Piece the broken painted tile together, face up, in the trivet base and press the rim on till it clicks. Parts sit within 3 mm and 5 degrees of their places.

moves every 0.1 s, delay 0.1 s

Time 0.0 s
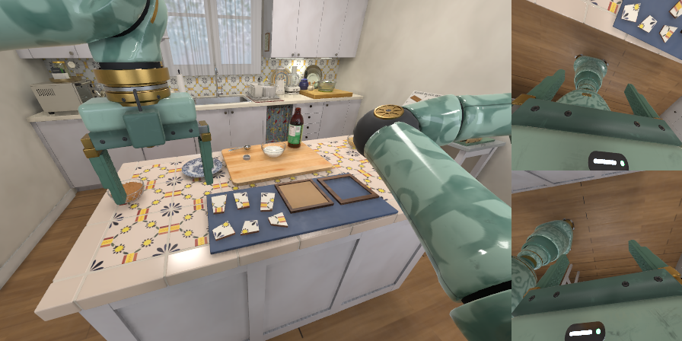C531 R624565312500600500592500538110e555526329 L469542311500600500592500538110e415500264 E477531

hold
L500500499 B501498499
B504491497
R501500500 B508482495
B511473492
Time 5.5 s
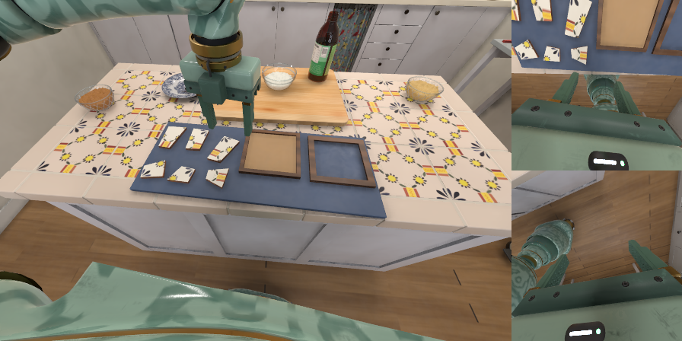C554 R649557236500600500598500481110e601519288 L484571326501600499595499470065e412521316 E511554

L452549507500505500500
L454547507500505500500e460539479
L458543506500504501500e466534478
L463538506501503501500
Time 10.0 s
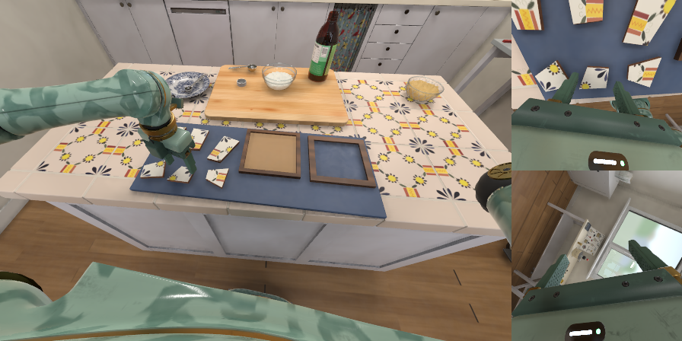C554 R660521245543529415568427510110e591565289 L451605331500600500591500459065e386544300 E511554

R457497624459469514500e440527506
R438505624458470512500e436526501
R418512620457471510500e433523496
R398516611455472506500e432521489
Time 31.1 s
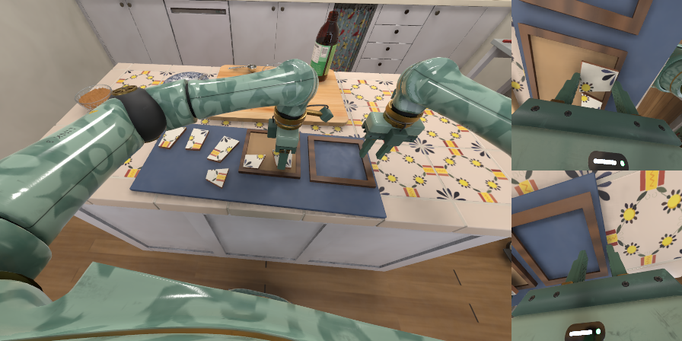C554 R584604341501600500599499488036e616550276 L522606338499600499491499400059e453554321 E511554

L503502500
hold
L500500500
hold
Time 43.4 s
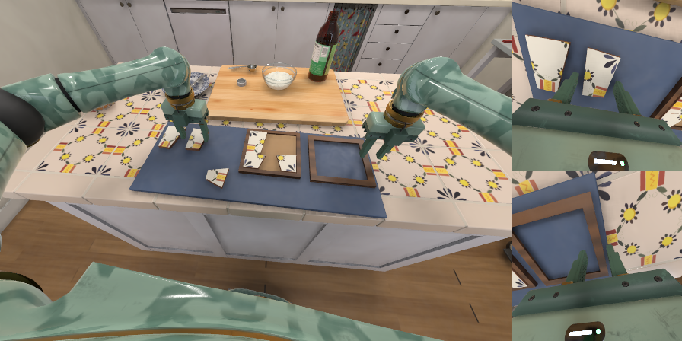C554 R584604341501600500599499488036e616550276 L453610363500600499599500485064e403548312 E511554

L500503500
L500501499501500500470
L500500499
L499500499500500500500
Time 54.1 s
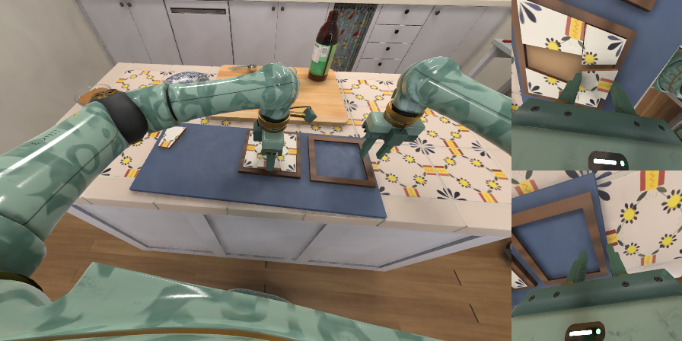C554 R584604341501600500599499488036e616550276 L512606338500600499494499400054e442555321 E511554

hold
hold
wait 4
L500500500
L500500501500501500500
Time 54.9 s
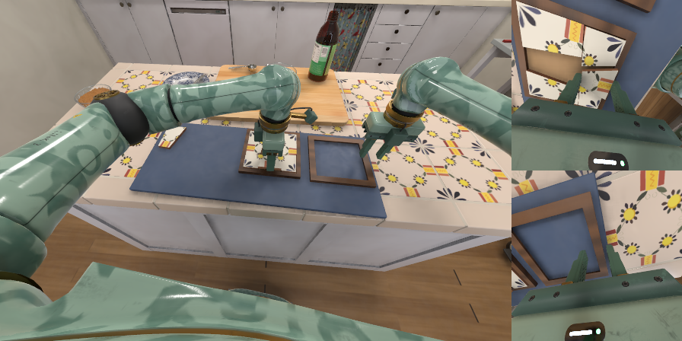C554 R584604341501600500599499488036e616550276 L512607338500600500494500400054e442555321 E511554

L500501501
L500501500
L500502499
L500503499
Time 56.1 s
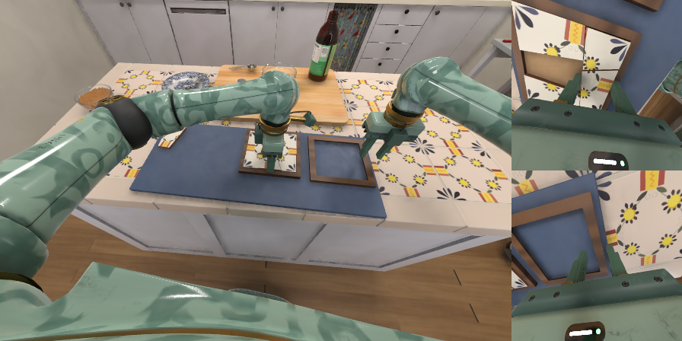C554 R584604341501600500599499488036e616550276 L513610339500600499493499400054e442557321 E511554

hold
hold
L499500499500500500510
L499500499500500500507
hold
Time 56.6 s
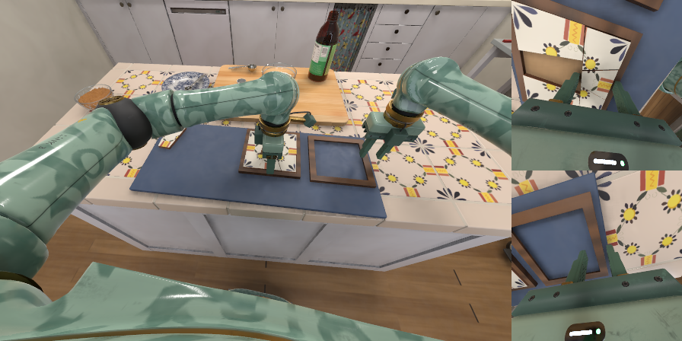C554 R584604341501600500599499488036e616550276 L512610339500600499493499400061e442557321 E511554

L500499500
L500497500
L500493499
L499489499
L499485500
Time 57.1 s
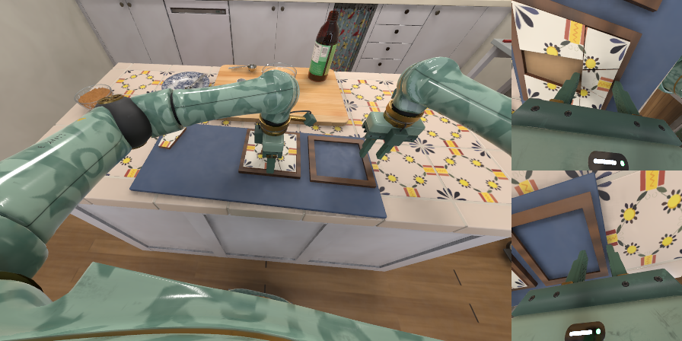C554 R584604341501600500599499488036e616550276 L512608339500600499493499400061e442556321 E511554

L495487502500497500503
L488493503500494500500
L478497506500489500500
L468498510500484500500
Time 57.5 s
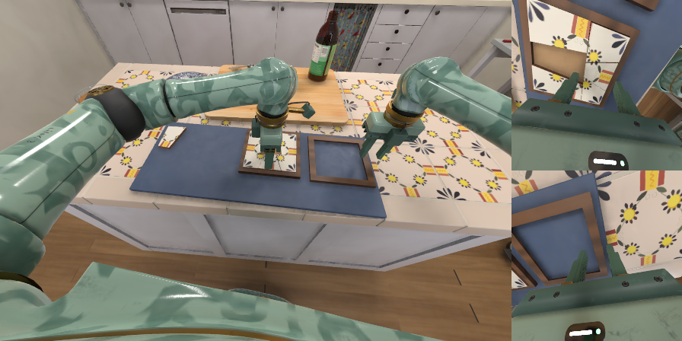C554 R584604341501600500599499488036e616550276 L509604340500600500499500400064e437553322 E511554

L457499514500479500500
L448500517500474500500e457498492
L440500519499470500500
L434500521499467500500
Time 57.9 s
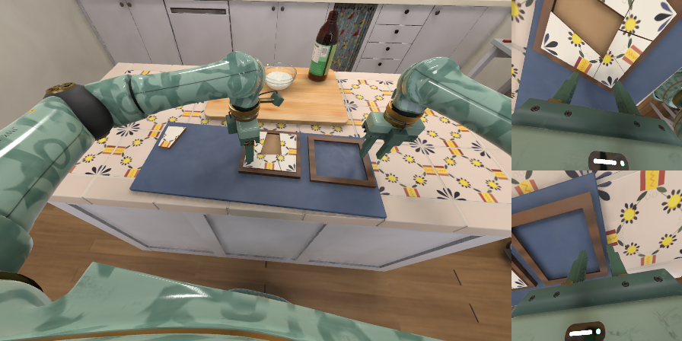C554 R584604341501600500599499488036e616550276 L489604347500600500533500406064e419551319 E511554

L431499522500466500500
L431499522500465501500
L433500522500466501500
L438501520500469501500
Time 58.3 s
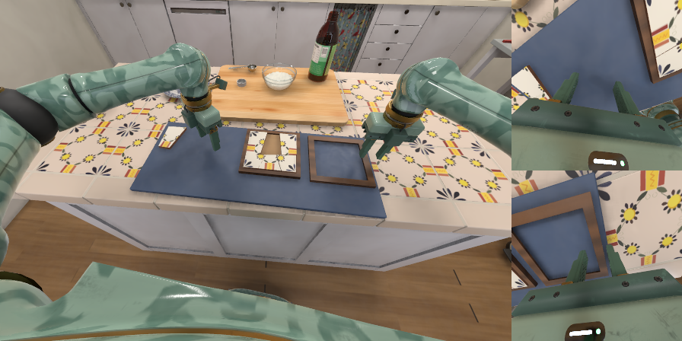C554 R584604341501600500599499488036e616550276 L460604356500600499575499434064e401548311 E511554

L445501518500473500500
L454501515500477500500
L464502512500482501500
L474503508501487501500
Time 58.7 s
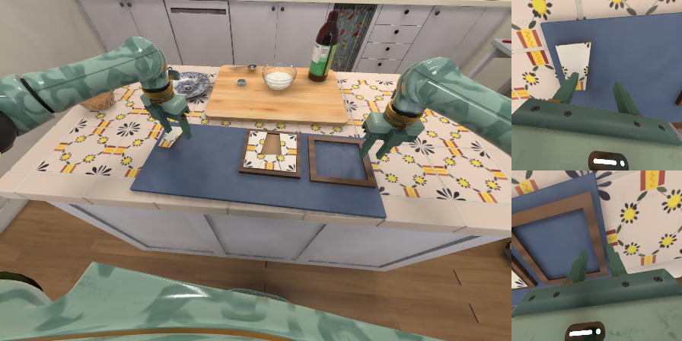C554 R584604341501600500599499488036e616550276 L438605364500600499594499467064e394547306 E511554

L484502505501492501500
L491501502500496500500
L496500501500498500500
hold
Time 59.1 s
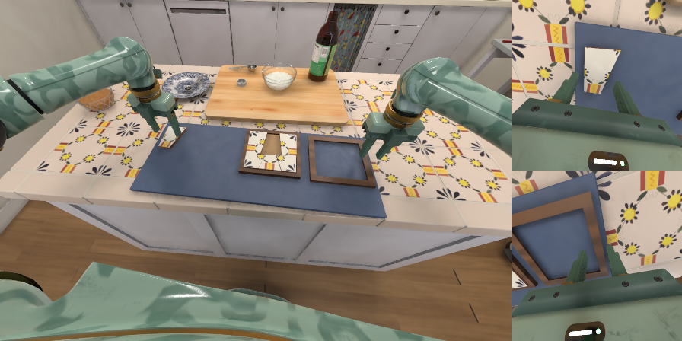C554 R584604341501600500599499488036e616550276 L431606366500600499597500478064e392547305 E511554

hold
hold
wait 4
L500502499
L500506499
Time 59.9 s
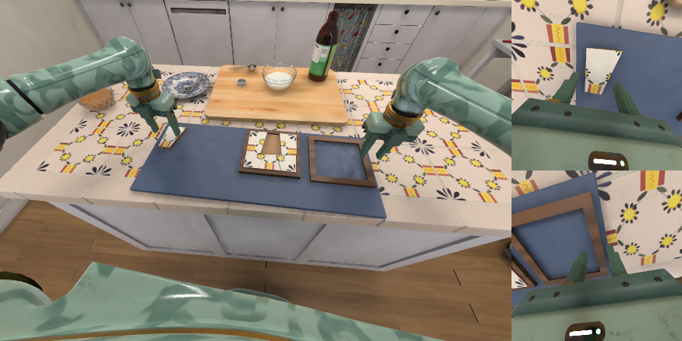C554 R584604341501600500599499488036e616550276 L431606366500600500598500478064e393547305 E511554

L500510499
L500511499
L500509499
L500506499
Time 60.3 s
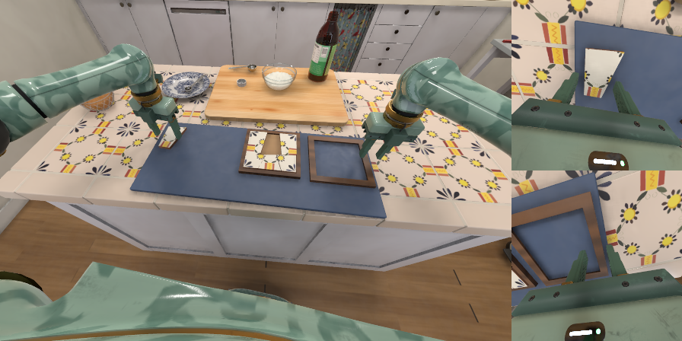C554 R584604341501600500599499488036e616550276 L431610366500600499598500478064e393549305 E511554

L500504499
L500502500500500500470
hold
hold
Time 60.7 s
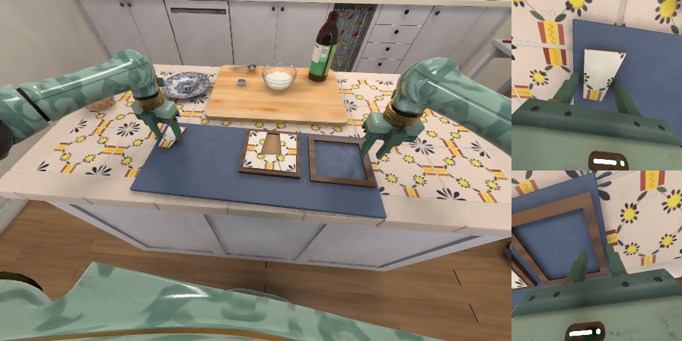C554 R584604341501600500599499488036e616550276 L432612366500600499598500478049e393549305 E511554

hold
L500498499
L500493499
L500487499
L500481499
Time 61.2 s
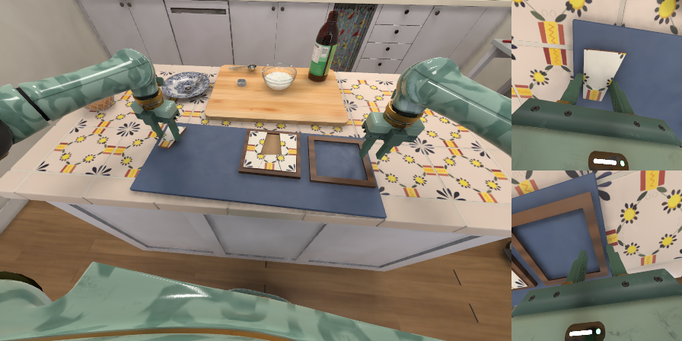C554 R584604341501600500599499488036e616550276 L432610365500600499598500478049e393548305 E511554

L501478500500501500500
L503484500500504500500
L507493499500507500500
L512498498500512500500
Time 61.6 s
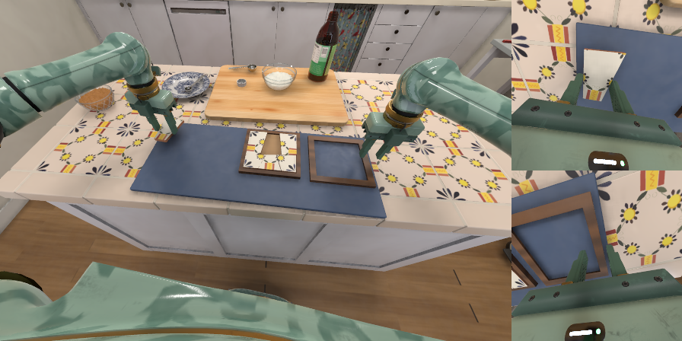C554 R584604341501600500599499488036e616550277 L432603366500600500597500474049e393546306 E511554

L516499498500516500500
L521499498500522500500
L525499498500526500500
L530499497500531500500
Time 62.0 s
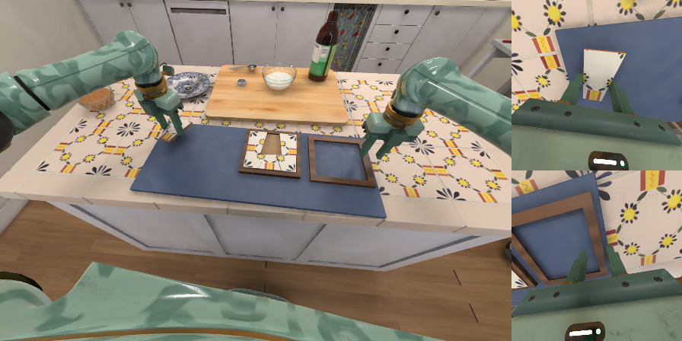C554 R584604341501600500599499488036e616550276 L440603365500600500586500449049e397547308 E511554

L534499497500536500500
L538499497501540500500
L542499497501543500500
L544500496500546500500
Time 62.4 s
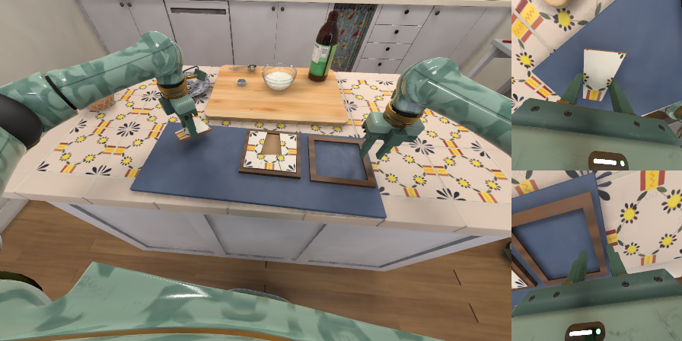C554 R584604341501600500599499488036e616550276 L455603364500600500546500411049e406550313 E511554

L545500496500548500500
L547499496501549500500
L547499496501550500500
L547499496500549500500
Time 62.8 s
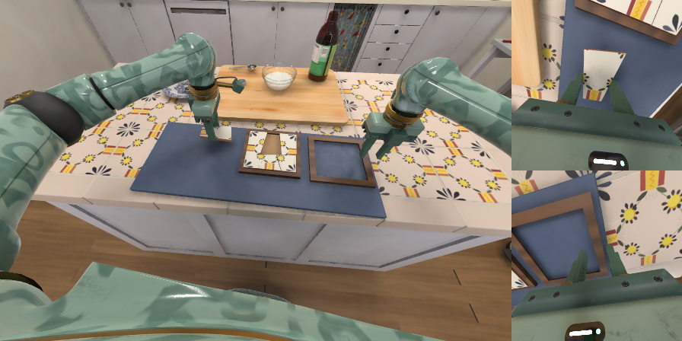C554 R584604341501600500599499488036e616550276 L472603363500600500485500401049e416553317 E511554

L546499496500548500500
L544499496501546500500
L541499496501543500500
L537499497501539500500
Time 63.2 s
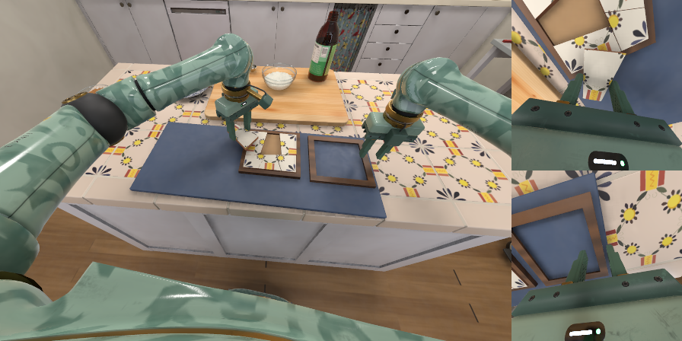C554 R584604341501600500599499488036e616550276 L494603361500600500419499441049e437556321 E511554

L533499498500536499500
L529500497500531499500
L525501497501526500500
L519503498501521500500
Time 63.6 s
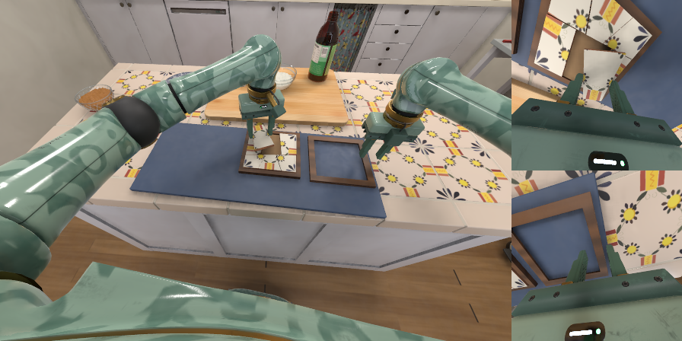C554 R584604341501600500599499488036e616550276 L508604360500600499401500488049e449557320 E511554

L515505499500516500500
L511505499500511499500
L507504499501508499500
L503503499
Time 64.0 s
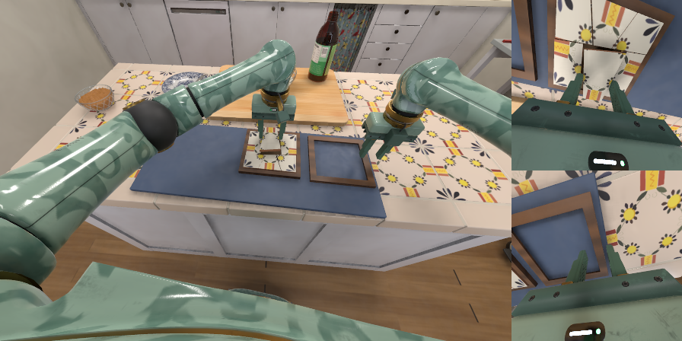C554 R584604341501600500599499488036e616550276 L514606359500600499401500510049e454559319 E511554

L501501499500502500500
L501500499
hold
L500499500
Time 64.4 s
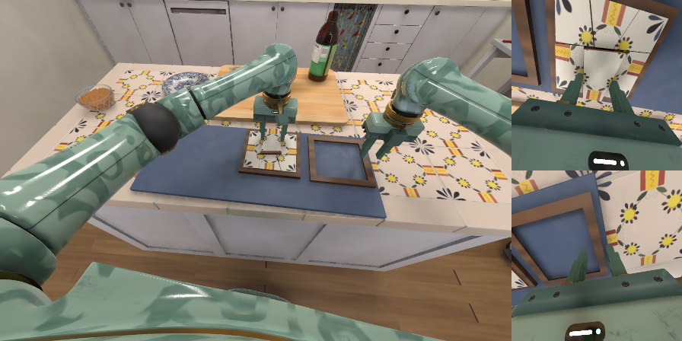C554 R584604341501600500599499488036e616550276 L515607359500600500401500513049e455559319 E511554

hold
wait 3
L500500499
L500501499
L500502499
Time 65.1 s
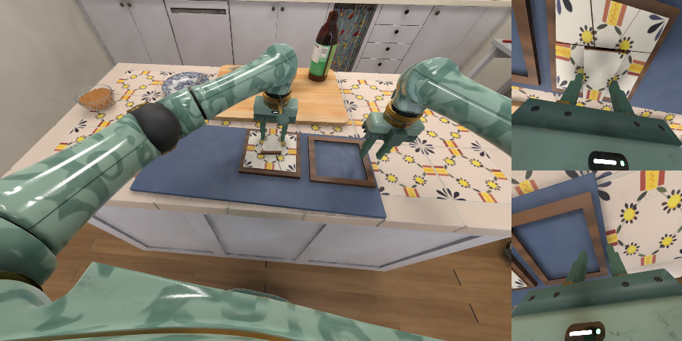C554 R584604341501600500599499488036e616550276 L515607359500600500401500513049e455559319 E511554

L500502499
L499502499
L499503500
hold
